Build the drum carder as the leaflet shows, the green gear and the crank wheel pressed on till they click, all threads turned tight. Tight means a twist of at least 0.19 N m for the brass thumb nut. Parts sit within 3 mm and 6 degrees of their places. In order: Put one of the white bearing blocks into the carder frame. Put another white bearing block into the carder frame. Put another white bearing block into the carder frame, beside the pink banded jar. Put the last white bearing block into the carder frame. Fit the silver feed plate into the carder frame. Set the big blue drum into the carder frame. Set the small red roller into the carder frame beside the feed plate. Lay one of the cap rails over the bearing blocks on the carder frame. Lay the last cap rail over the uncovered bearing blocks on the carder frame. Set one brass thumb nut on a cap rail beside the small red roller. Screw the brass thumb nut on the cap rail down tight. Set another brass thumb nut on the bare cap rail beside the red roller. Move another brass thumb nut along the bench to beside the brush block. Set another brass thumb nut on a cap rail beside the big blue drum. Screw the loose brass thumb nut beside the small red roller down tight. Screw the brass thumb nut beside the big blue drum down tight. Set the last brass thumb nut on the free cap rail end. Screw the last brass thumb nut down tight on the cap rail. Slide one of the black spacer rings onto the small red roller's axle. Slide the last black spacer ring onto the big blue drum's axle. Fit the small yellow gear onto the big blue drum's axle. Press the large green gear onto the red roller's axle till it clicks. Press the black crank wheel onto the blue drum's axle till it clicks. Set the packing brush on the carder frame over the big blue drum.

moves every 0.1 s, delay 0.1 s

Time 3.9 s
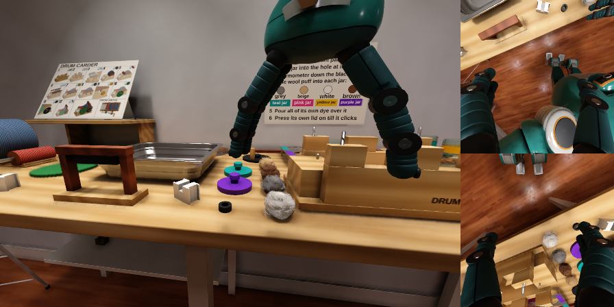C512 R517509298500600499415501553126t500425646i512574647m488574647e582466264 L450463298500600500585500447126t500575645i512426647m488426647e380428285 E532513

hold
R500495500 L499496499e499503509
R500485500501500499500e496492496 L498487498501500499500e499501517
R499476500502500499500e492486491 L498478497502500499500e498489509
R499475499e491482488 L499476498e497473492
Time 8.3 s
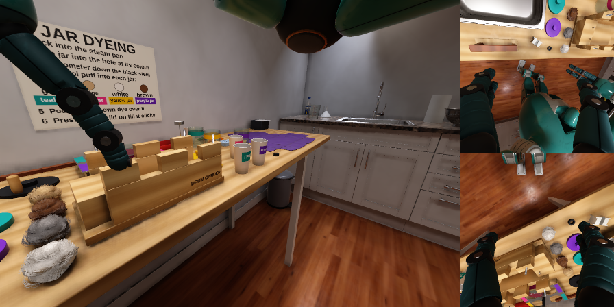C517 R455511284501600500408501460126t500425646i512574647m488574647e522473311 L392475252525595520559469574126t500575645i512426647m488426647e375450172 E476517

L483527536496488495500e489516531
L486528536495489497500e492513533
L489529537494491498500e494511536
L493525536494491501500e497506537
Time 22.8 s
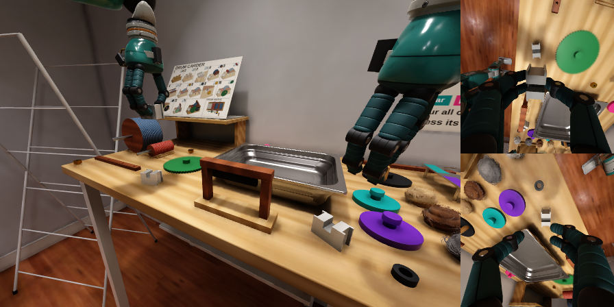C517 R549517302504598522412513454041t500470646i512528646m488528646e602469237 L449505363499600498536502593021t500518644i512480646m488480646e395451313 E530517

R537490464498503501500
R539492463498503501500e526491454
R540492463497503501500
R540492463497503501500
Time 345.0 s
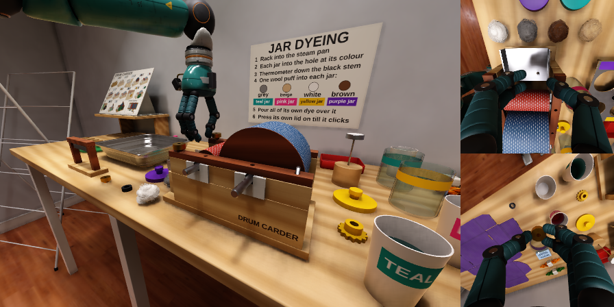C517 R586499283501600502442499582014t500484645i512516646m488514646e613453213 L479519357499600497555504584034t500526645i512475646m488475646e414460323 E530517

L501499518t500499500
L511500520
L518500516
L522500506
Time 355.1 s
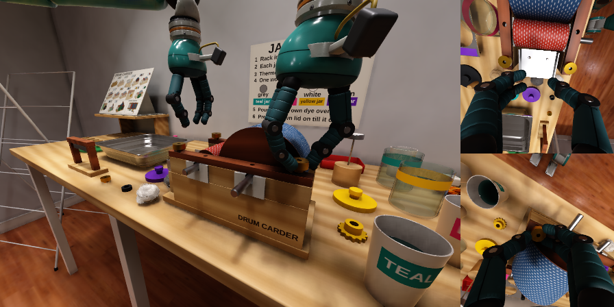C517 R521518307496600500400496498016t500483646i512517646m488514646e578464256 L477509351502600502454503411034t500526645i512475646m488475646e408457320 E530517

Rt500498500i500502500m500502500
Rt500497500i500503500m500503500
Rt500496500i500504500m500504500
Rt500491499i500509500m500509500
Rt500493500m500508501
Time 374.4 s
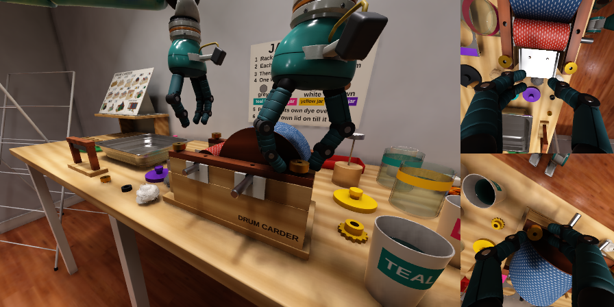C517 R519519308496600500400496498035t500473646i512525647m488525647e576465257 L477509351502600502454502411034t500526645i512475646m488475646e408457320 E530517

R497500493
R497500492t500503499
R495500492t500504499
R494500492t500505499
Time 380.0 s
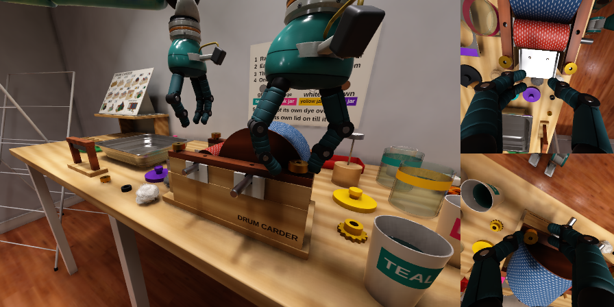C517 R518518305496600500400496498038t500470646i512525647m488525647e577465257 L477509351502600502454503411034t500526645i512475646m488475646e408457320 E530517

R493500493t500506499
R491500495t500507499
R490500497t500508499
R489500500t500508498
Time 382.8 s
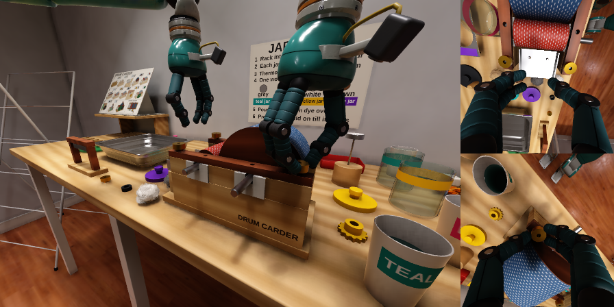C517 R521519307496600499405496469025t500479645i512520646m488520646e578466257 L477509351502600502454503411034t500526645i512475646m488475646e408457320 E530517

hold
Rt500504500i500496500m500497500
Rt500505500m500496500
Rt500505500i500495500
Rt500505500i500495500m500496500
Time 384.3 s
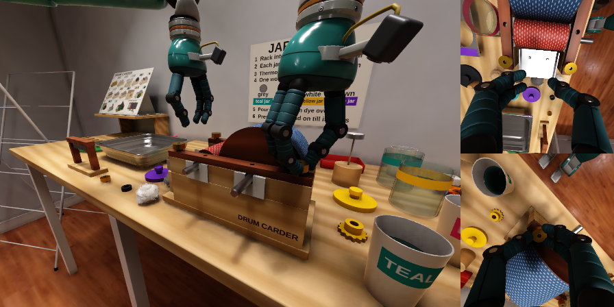C517 R522519307496600499401496484012t500486644i512515646m488515645e578465256 L477509351502600502454503411034t500526645i512475646m488475646e408457320 E530517

R499499499500534500500
R499499500500522500500
R499499500
hold
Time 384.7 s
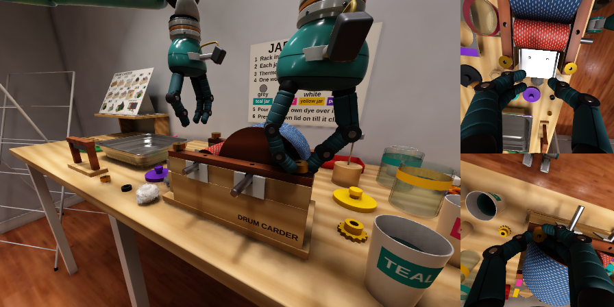C517 R522519307496600501403496522012t500486644i512515646m488515645e579465256 L477509351502600502454503411034t500526645i512475646m488475646e408457320 E530517

hold
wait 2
Rt500518491i500485494m500486494
Rt500501500i500499500m500499500
Rt500499500i500501500m500501500
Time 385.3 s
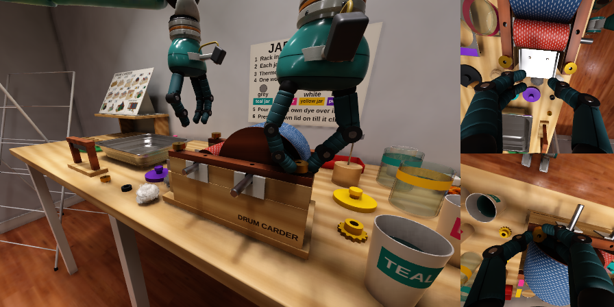C517 R521519307496600501403496522014t500484645i512516646m488515646e579465256 L477509351502600502454503411034t500526645i512475646m488475646e408457320 E530517

R500499500500497500500t500498500i500503500m500503500
R500500500500485500500t500498499i500504500m500504500
R500500501500472500500t500496500i500505500m500505500
R500500501500465500500t500494500i500505500m500506500e498499501
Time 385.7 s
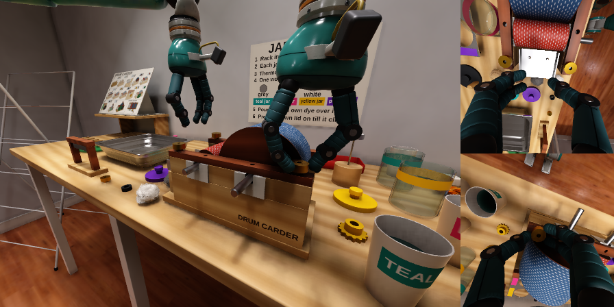C517 R521519307496600500400496501021t500481645i512519646m488519646e579465256 L477509351502600502454503411034t500526645i512475646m488475646e408457320 E530517

R500500501500466500500i500503500m500504500
R500500501500479500500m500502500
R500501500500492500500
hold
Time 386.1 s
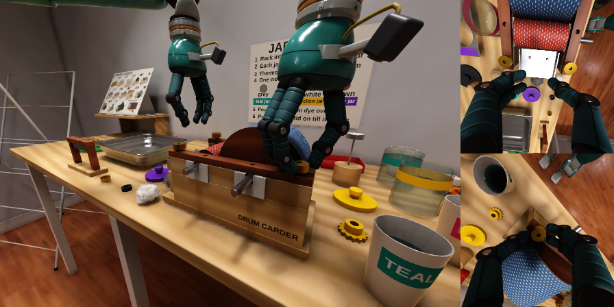C517 R521519307496600498405496469029t500476645i512522646m488523646e578465257 L477509351502600502454503411034t500526645i512475646m488475646e408457320 E530517

Rt500500501m500500501
Rt500503501i500496501m500497501
Rt500504500i500496500
Rt500505500i500495500m500495500
Rt500505500i500494500m500495500
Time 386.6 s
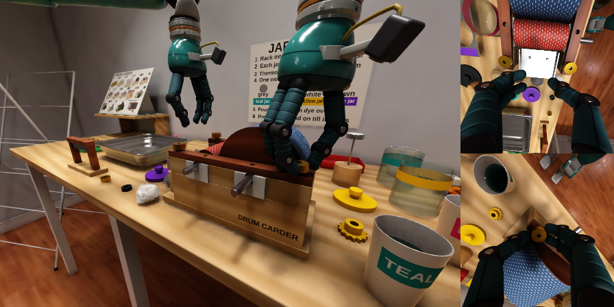C517 R522519307496600498405496469022t500480645i512519647m488519647e578465257 L477509351502600502454503411034t500526645i512475646m488475646e408457320 E530517

Rt500505500m500495500
Rt500505500i500500499m500495500
Rt500501500i500501499m500494500
R500500500t500508497i500492497m500494498
Rt500521490i500480493m500484493
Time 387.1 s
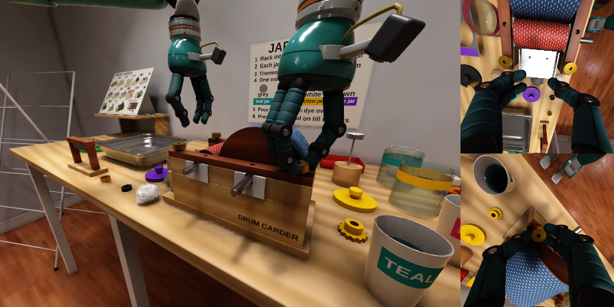C517 R521519307496600499405496469017t500483646i512518647m488516648e578465257 L477509351502600502454503411034t500526645i512475646m488475646e408457320 E530517

Rt500528485i500475490m500479490
R500499500500503500500
R500499500500515500500m500480491
R500499499500528500500
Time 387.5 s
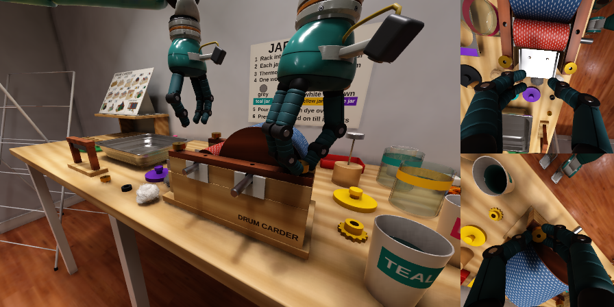C517 R521519307496600499401496484013t500485645i512515646m488515646e578465256 L477509351502600502454503411034t500526645i512475646m488475646e408457320 E530517

R500499499500535500500m500479490
R500499499500534500500i500479491
R500499500500522500500
hold
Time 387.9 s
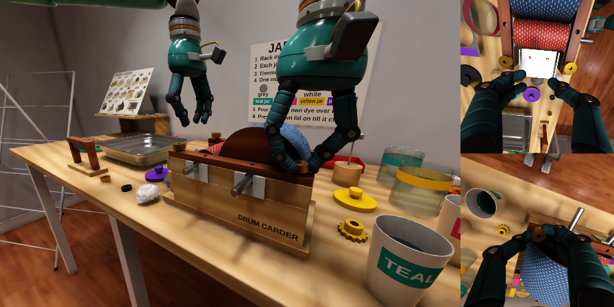C517 R521519307496600501402496521013t500485645i512515646m488514646e579465256 L477509351502600502454503411034t500526645i512475646m488475646e408457320 E530517

hold
Rt500528484i500477490m500478489
Rt500531481i500475488m500475487
Rt500534479i500472487m500473486
Rt500519491i500485494m500486494
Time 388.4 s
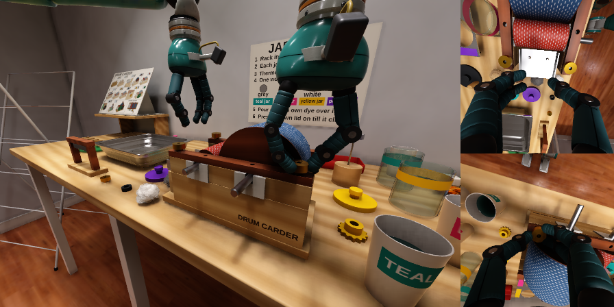C517 R522519307496600501403496522012t500485645i512515646m488514646e579465256 L477509351502600502454503411034t500526645i512475646m488475646e408457320 E530517

Rt500499500i500500501m500500501
Rt500498500i500502500m500502500
Rt500497500i500503500m500503500
R500500500500492500500t500497500i500503499m500504499
R500500501500478500500t500495500i500505500m500506500e499498500
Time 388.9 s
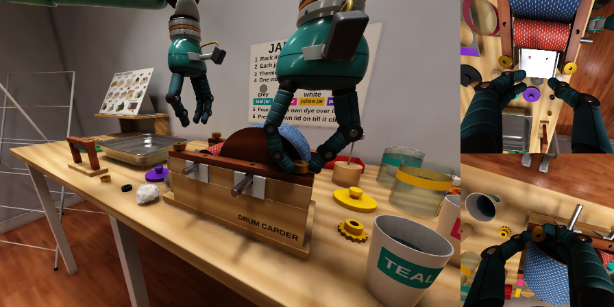C517 R521519307496600501402496521019t500482645i512518647m488517647e579465256 L477509351502600502454503411034t500526645i512475646m488475646e408457320 E530517

R500500501500468500500i500505500m500505500
R500500500500464500500
R500501500500471500500t500498500i500502500
R500500500500486500500
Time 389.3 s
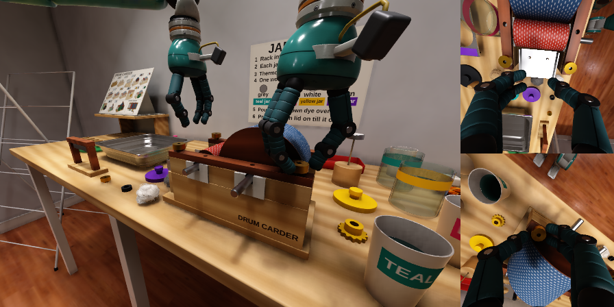C517 R522519307496600499404496472028t500477645i512523647m488522647e578465256 L477509351502600502454502411034t500526645i512475646m488475646e408457320 E530517

R500500500
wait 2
Rt500504500i500495500m500495500
hold
Rt500504500i500495500m500495500
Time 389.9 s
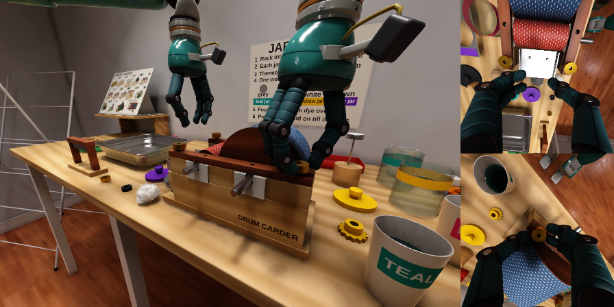C517 R522519307496600498405496469024t500479645i512520647m488520647e578466257 L477509351502600502454503411034t500526645i512475646m488475646e408457320 E530517

Rt500504500i500495500m500495500
Rt500504500i500495500m500495500
Rt500504500i500499500m500499500
Rt500506498i500494498m500494498
Rt500521490i500483493m500483493
Rt500532480i500472486m500473486
Rt500535477i500470484m500470484
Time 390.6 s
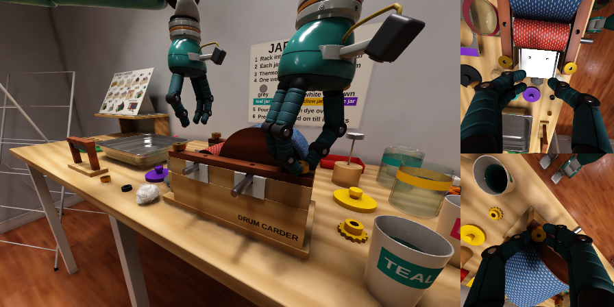C517 R522519307496600498405496469015t500484645i512516647m488516647e578466257 L477509351502600502454503411034t500526645i512475646m488475646e408457320 E530517

R500499500500508500500i500470484
R500499499500522500500t500534479
R500499499500532500500
R500499499500536500500i500471485m500470485e502495498
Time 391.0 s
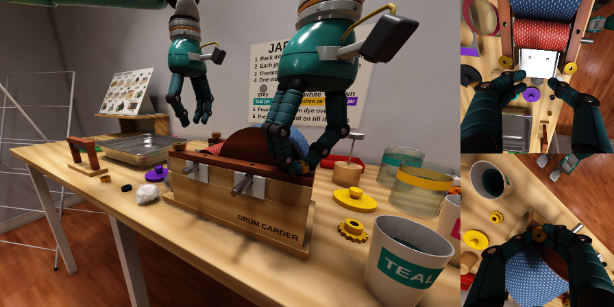C517 R522519307496600499401496490012t500486644i512514646m488515646e579466256 L477509351502600502454503411034t500526645i512475646m488475646e408457320 E530517

R499499500500529500500
R499499500500515500500
hold
hold
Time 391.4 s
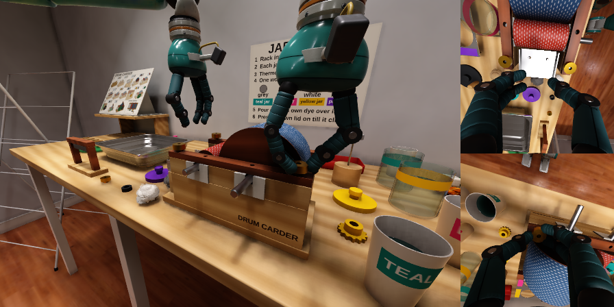C517 R521519307496600501403496523012t500486644i512514646m488515646e579465256 L477509351502600502454503411034t500526645i512475646m488475646e408457320 E530517

hold
Rt500518492i500485494m500484494
Rt500501500i500499500m500499500
R500499501500499500500t500499500i500501500m500501500
R500499501500497500500t500498500i500503500m500502500
R500500500500485500500t500497499i500503499m500503499
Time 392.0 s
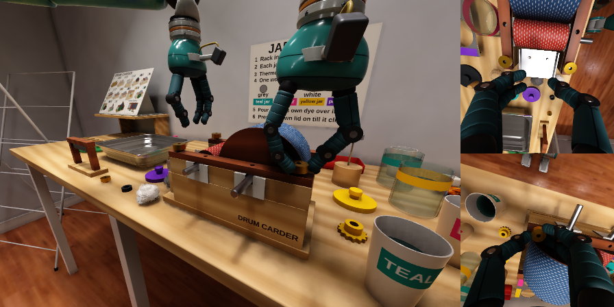C517 R521519307496600501402496521017t500482645i512516646m488517647e579464256 L477509351502600502454503411034t500526645i512475646m488475646e408457320 E530517

R500500500500472500500t500497499i500503499m500504499
R500500501500465500500
R500500501501466500500t500499500
R500501500501479500500t500501500
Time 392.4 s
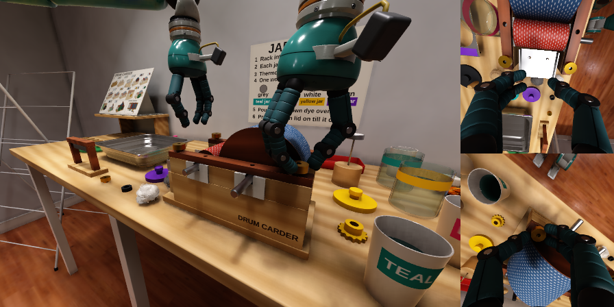C517 R521519307496600499404496472023t500480644i512519646m488520646e578466256 L477509351502600502454503411034t500526645i512475646m488475646e408457320 E530517

R500501500500492499500t500501500
R500500500t500499501i500502501m500501501
R500500500500500500500t500497501m500502501
Rt500501502i500498501m500498501
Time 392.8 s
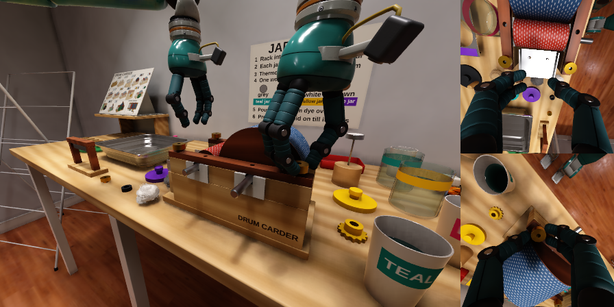C517 R521519307496600499405496469025t500479644i512520646m488521646e578466256 L477509351502600502454503411034t500526645i512475646m488475646e408457320 E530517

Rt500503501i500496500m500496500
Ri500495500m500495500
Rt500505500i500495500m500495500
Rt500505500i500501500m500495500
Rt500501500i500501500m500495500
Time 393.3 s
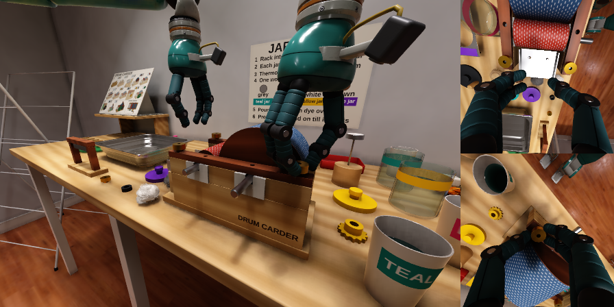C517 R521519307496600499405496469017t500483646i512518647m488516647e578466256 L477509351502600502454503411034t500526645i512475646m488475646e408457320 E530517

Rt500507497i500493498m500495498
Rt500520490i500481493m500484493
R500500500500503500500t500524488i500479492m500482492
R500499500500515500500t500525487i500480491m500481491e501495499
R500499500500528500500t500528485i500478490m500479490
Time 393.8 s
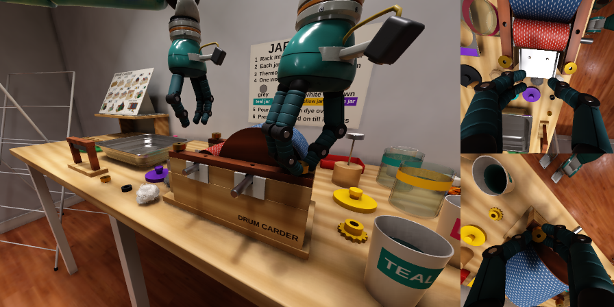C517 R522519307496600499403496478013t500485645i512515646m488515646e578465256 L477509351502600502454503411034t500526645i512475646m488475646e408457320 E530517

R500499499500535500500t500530482i500475488m500476488
R500499499500535501500t500533479i500473486m500473486
R500499500500522501500t500535477i500472485m500472485
R500499500500508500500t500534478
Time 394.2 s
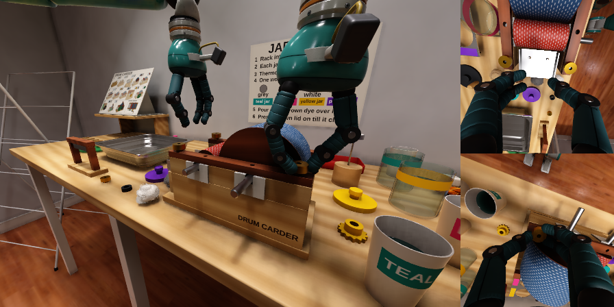C517 R522519307496600501402496521012t500486644i512515646m488515646e579465256 L477509351502600502454503411034t500526645i512475646m488475646e408457320 E530517

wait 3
Rt500527485i500478490m500478490
Rt500510496i500492497m500492497
Rt500499500i500501500m500501500
R500499501500498500500t500498500i500502500m500502500
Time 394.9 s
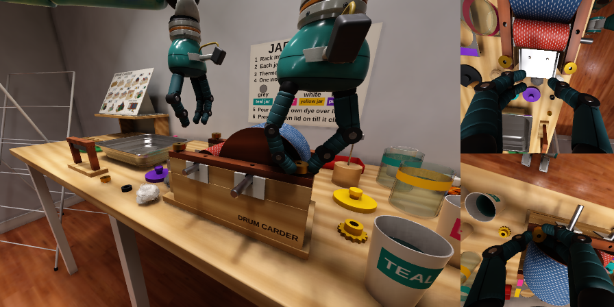C517 R522519307496600501402496521016t500483645i512516646m488516646e579465256 L477509351502600502454503411034t500526645i512475646m488475646e408457320 E530517

R500499501500486500500t500497500i500503500m500503500
R500500501500472500500t500497500i500504500m500504500
R500500501500466500500t500495500i500505500m500505500
R500501501500467499500e497499502
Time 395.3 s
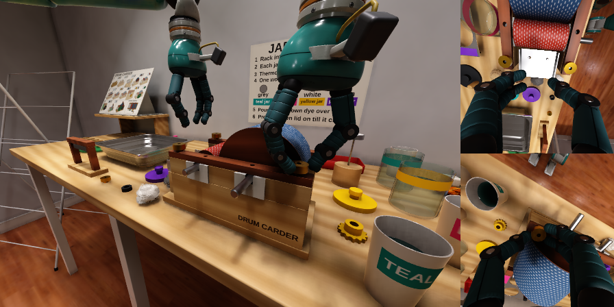C517 R522519307496600500401496488023t500480645i512520647m488520646e579466256 L477509351502600502454503411034t500526645i512475646m488475646e408457320 E530517

R499501500500479499500
R499500499500492500500t500498500i500501500
hold
hold
